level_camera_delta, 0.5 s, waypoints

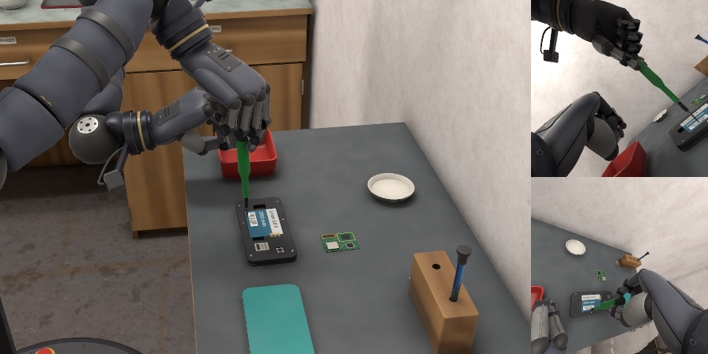R -34 465 779, 0 100 -5, 90 -3 -43, 3, tips 19 34 124, 20 58 125, 6 45 63, -10 43 56, -22 42 50. L -33 527 894, 85 49 19, -51 86 6, 0, tips 21 -44 80, 18 -48 125, 6 -43 74, -10 -40 67, -22 -39 60. Base. Camera 1489, 0 56 83, 100 1 0

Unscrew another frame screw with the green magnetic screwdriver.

R499500497495500504497t503520493i500481492m500500500r500499500l500500500 Lt500500499i500500500m500500500r500500500l500500500 B500500500
